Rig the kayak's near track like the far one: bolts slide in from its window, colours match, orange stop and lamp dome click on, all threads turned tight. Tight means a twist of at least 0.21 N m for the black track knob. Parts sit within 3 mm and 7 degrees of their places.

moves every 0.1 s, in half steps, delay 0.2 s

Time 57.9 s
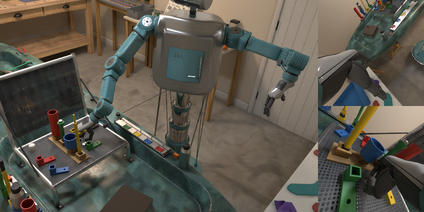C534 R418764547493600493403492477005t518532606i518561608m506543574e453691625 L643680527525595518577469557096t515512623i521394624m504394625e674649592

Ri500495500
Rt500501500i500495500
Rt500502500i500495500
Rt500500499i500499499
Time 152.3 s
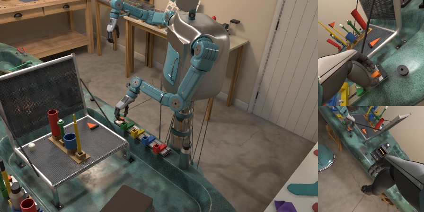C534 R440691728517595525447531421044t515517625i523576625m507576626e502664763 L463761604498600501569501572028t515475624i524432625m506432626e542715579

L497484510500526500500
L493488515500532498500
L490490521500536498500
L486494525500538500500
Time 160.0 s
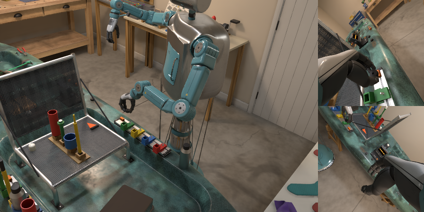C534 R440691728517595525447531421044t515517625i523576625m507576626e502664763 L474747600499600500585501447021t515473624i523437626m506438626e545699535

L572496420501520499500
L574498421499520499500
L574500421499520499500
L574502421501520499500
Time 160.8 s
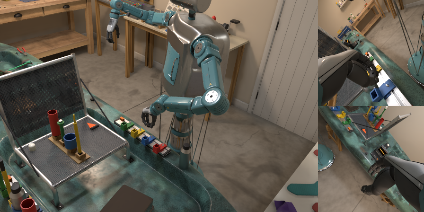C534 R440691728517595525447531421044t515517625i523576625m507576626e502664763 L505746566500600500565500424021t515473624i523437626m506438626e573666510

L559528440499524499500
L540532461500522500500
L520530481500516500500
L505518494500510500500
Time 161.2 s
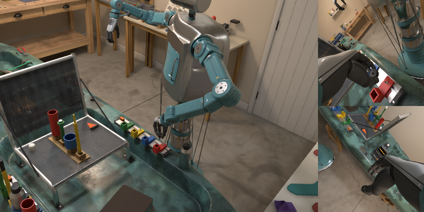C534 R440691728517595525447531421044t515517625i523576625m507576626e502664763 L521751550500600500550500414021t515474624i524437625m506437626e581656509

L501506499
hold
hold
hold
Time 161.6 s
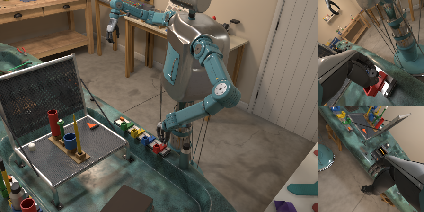C534 R440691728517595525447531421044t515517625i523576625m507576626e502664763 L523754548500600500545500411021t515474624i524437625m506437626e580657509

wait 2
L501508501501500499500
L501516501
L503518500
L501516499
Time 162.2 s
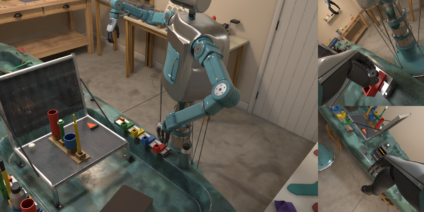C534 R440691728517595525447531421044t515517625i523576625m507576626e502664763 L523755548500600500545500411021t515474624i524437625m506437626e580658509

L500510500
hold
hold
hold
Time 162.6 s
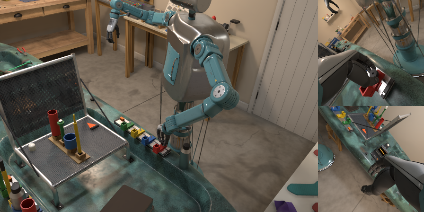C534 R440691728517595525447531421044t515517625i523576625m507576626e502664763 L523758548500600500545500411021t515474624i524437625m506437626e579660509

L500510500
L500516500
L501512501
L500504500
hold
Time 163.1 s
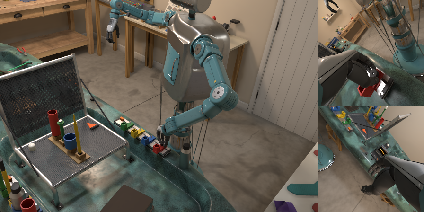C534 R440691728517595525447531421044t515517625i523576625m507576626e502664763 L523760548500600500545500411021t515474624i524437625m506438625e579662510

L500502500
Lt501490498i499504499m500506498
L501502501500504500500t501489498
L501502501500514500500t501487497i499505498m500507497
L501502501500548500500t501486497
L501502501500582500500t501486496i499506498m500508497
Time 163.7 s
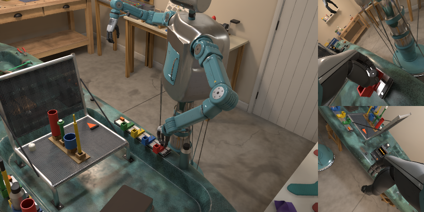C534 R440691728517595525447531421044t515517625i523576625m507576626e502664763 L523760549500600500543500410021t515474624i524437625m506438625e579662510

L501502499500598500500
L501502499500602497500e438542512
L503500500500604497500t499486497
L500500500500604500500
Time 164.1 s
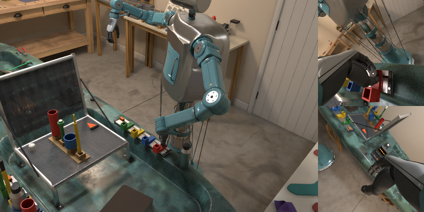C534 R440691728517595526447531421044t515517625i523576625m507576626e502664763 L523760549500600500486500401020t516473624i524437625m507438625e572669511

L500502500500604500500
L500502500500604500500t499489497i500504499m500505498
L500502500499604499500t500496499i500501500m500502499
L500500500499590499500t500501500i500499500m500499500e454512515
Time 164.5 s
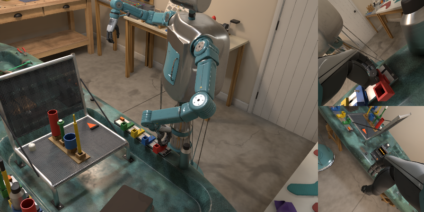C534 R440691728517595526447531421044t515517625i523576625m507576626e502664763 L524760549500600501421500439021t516473625i524437625m507439625e559676514

L500500500500516500500t500501500m500499500
L500502500500436500500t499502500i500498500m500498500
L501502499500398500500t500502500i500498500m500497500
L500500500500390500500t500503500i500497500m500497500
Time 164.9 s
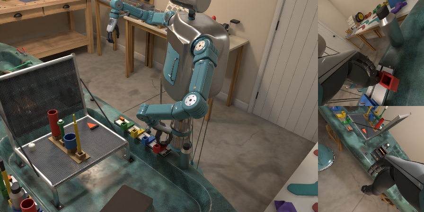C534 R439692728517595525447531421044t515517625i523576625m507576626e502664763 L524760549500600500406500467024t516475625i524436625m507437625e552679517

L499498501500388500500
L499500499500390500500
L499500499500390500500
L499500499500388500500t500498500i500499500m500497500
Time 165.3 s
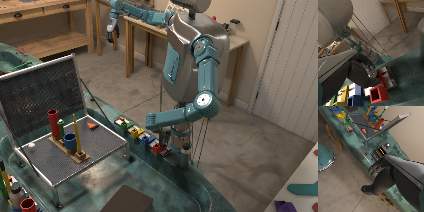C534 R440691728517595525447531421044t515517625i523576625m507576626e502664763 L524760549501600500458500409030t516478625i524433625m507434625e564674513

L500498500499388501500
L500498500499396501500t499498500i500499500
L500498500501426501500i500499500
L500498500501458501500
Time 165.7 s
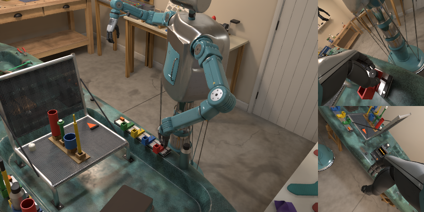C534 R440691728517595525447531421044t515517625i523576625m507576626e502664763 L524761548501600499546499411030t516477625i524432625m507431625e579662510

L500500500500474500500
L500502503500478500500
L500500500499476501500
L500500500499476501500
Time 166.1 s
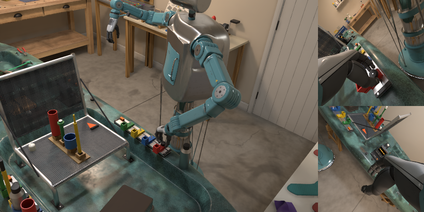C534 R440691728517595525447531421044t515517625i523576625m507576626e502664763 L523761548501600500567499426030t515476625i524431625m507431625e581660510

L500500500500478500500
L501500501500478500500
L501500501500476500500t500498500m500501500
L499500501500474500500t500494500i500504500m500505500
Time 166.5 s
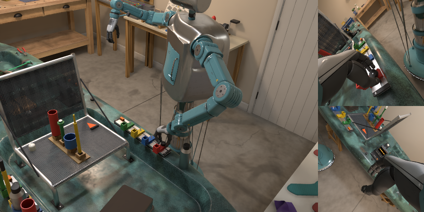C534 R440691728517595525447531421044t515517625i523576625m507576626e502664763 L524761548501600500579499438030t515476625i524431625m507431625e582658510

L499500501501472499500
L499500499500470500500t500494500i500504500m500505500
L499500499499468501500t500500499i500504500m500500499e525510509
L499500499499466501500i500504500
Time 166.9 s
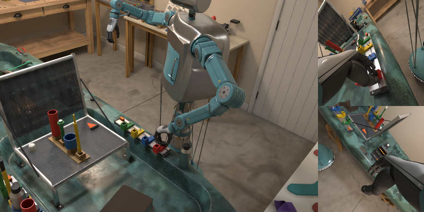C534 R440691728517595525447531421044t515517625i523576625m507576626e502664763 L524760549501600500588499453024t515473625i524434625m507434626e585660511

L499500499500468500500t501496499i499500500m499503499
L500500497500468500500t501490498i499500499m499505499
L500500500500484500500t502486497i499503499m500507498
L500500500500510500500i500505499
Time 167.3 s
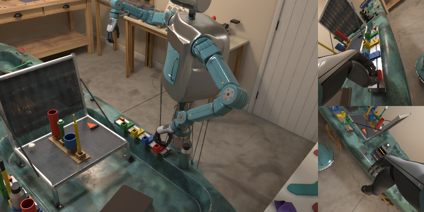C534 R440691728517595525447531421044t515517625i523576625m507576626e502664763 L523760549501600500598499478022t515472624i524436625m506434625e592664513

L500500500500526500500t501490498i500504499m500506498
L500500500500530500500
L500500500500532500500
L500500500500532500500
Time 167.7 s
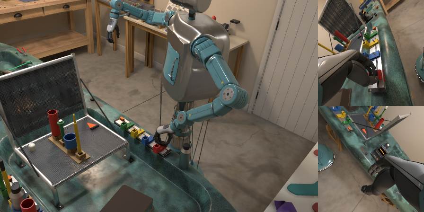C534 R440691728517595525447531421044t515517625i523576625m507576626e502664763 L523760549501600500595499468021t515471624i524436625m507435625e590662513

L500500500500532500500
L500500500500530500500
L500500500500526500500
L500502500500526500500
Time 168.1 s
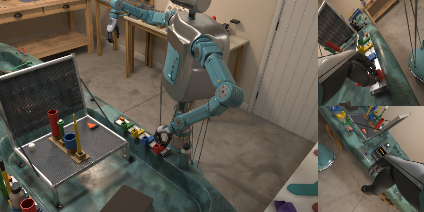C534 R440691728517595526447531421044t515517625i523576625m507576626e502664763 L523760549501600500583499444021t516471624i524436625m506435625e583658510

L500502500500526500500
L501500501501526499500t499489497i499504499
L501500501501526499500t499488497i499505499m500506498
L499500501501526501500t498490497i499504499
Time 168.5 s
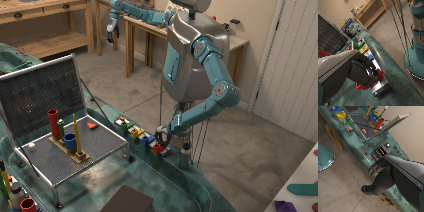C534 R440691728517595525447531421044t515517625i523576625m507576626e502664763 L523760548501600499573499432021t516471624i524436625m506435625e580658509

L499500501501526501500m500505499e503512503
L500500500500526500500
L500500500500550500500
L499500501500584500500
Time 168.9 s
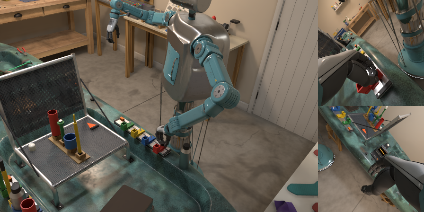C534 R440691728517595525447531421044t515517625i523576625m507576626e502664763 L523760549500600500559500419021t515471624i524436625m507434626e580659509

L500500500500604500500
L501500501500610500500t500488497i499504499m500506498
L501500501500610500500t500487497i499505499m500507498
L500500503499610499500t500486496m500507497
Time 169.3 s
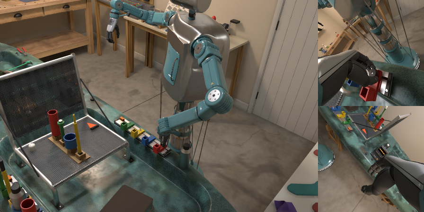C534 R440691728517595526447531421044t515517625i523576625m507576626e502664763 L523760548500600500501500400021t514471624i524436625m507435626e574666510

L500502503499610499500
L500502500499612499500t500487497m500506498
L501500501500612500500t500494499i500502500m500502500
L501500501500608500500t500501500i500499500m500499500e446516518
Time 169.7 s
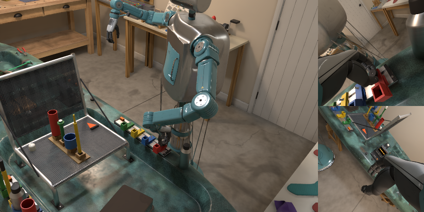C534 R440691728517595526447531421044t515517625i523576625m507576626e502664763 L524760548500600501428500431020t514472624i523437625m507435625e561676514

L501502501499546499500
L501502501499458499500t499501500i500498500m500498500
L501502501499406499500t499501500i500497500m500497500
L500500500497392500500t500503500i500496500m500496500
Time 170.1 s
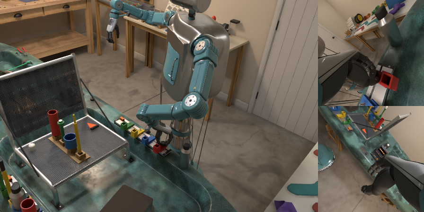C534 R440692728517595525447531421044t515517625i523576625m507576626e502664763 L524760549501600501404501472024t515474625i524436625m507434626e552679517

L499500499499390501500
L500500500500388500500t500502499
L500500500500388500500
L499500499499390501500
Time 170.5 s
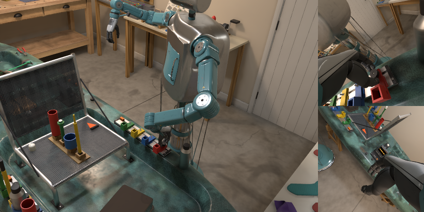C534 R440691728517595525447531421044t515517625i523576625m507576626e502664763 L524761549501600500453500412031t514477625i524432625m507430626e563675514

L499500499499390501500t500499500m500499500
L500500500499390501500
L500498500501414501500
L500498500501448501500t501499500i500499500m500501500
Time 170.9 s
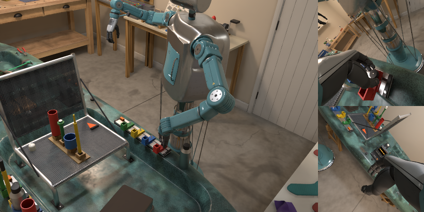C534 R440691728517595525447531421044t515517625i523576625m507576626e502664763 L523761549501600499541499409031t514477624i524432625m507430626e579663510

L500500500500470500500
L500500500499476501500
L500500500499478501500
L501500501500478500500
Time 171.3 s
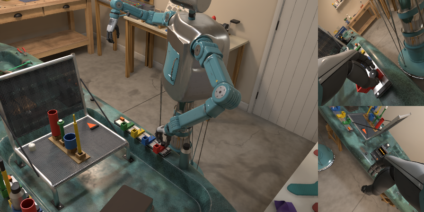C534 R440691728517595525447531421044t515517625i523576625m507576626e502664763 L523761548501600500565499424031t515476624i524431625m507430626e581660510

L500500500500476500500
L500500500500476500500
L500500503500476500500
L500500503500474500500t500496500i500505500m500506500
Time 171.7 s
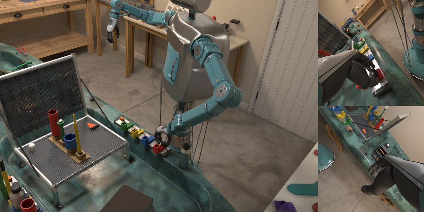C534 R440691728517595525447531421044t515517625i523576625m507576626e502664763 L523761548501600500577499436031t515476624i524431625m507430626e582659510

L500500503500472500500
L499500499500470500500t500496500i500505500m500506499e522512509
L500500497500468500500t500501500i500505500m500501499
L499500499500468500500i500505500e519512509
